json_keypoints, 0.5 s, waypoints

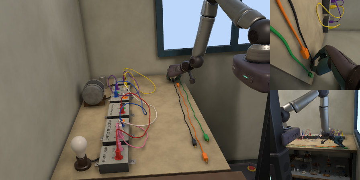R 359 -439 14, -4 -73 -68, 100 -6 0, 11, tips 16 29 124, 15 65 125, 6 44 74, -10 40 66, -21 39 59. Base. Camera 600 985 580, 0 -92 -40, -100 3 -8
{"arm": {"points": [363.6, -351.3, 95.7, 343.4, -438.0, 13.7, 374.2, -439.7, 13.8], "thumb": [15.7, 28.7, 123.8], "index": [14.9, 65.2, 125.5], "middle": [6.1, 43.8, 74.2], "ring": [-9.9, 40.1, 65.8], "little": [-21.1, 38.9, 59.4]}, "base": [0.0, 0.0, 0.000]}

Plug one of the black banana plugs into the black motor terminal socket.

{"arm": {"points": [363.6, -351.0, 95.0, 347.3, -437.9, 13.0, 370.1, -439.2, 13.0], "thumb": [15.3, 34.7, 124.3], "index": [16.1, 57.3, 125.6], "middle": [6.0, 44.0, 74.6], "ring": [-9.9, 40.2, 65.9], "little": [-21.6, 38.8, 59.7]}, "base": [0.1, 0.0, 0.000]}
